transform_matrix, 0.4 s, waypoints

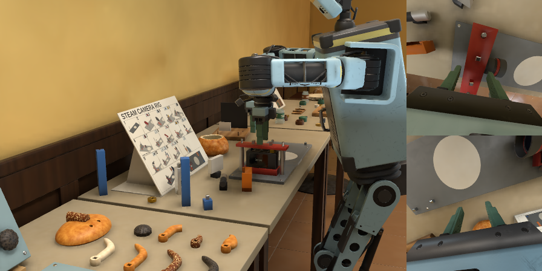R 347 -174 973, 1 1 -100, 33 94 1, 50. L 316 66 987, 0 -1 -100, -25 -97 1, 59. Base. Camera 294 1717 1376, 14 -97 -22, -99 -14 -2
right matrix: -0.944 0.329 0.008 0.347 0.329 0.944 0.010 -0.174 -0.004 0.012 -1.000 0.973; gripper: 0.050
left matrix: 0.968 -0.251 -0.001 0.316 -0.251 -0.968 -0.005 0.066 0.001 0.005 -1.000 0.987; gripper: 0.059
base: 0.000 0.000 0.000

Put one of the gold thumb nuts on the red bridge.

right matrix: -0.768 0.640 0.009 0.407 0.641 0.768 0.008 -0.237 -0.002 0.012 -1.000 0.968
left matrix: 0.968 -0.251 0.000 0.319 -0.251 -0.968 -0.004 0.104 0.001 0.004 -1.000 1.013
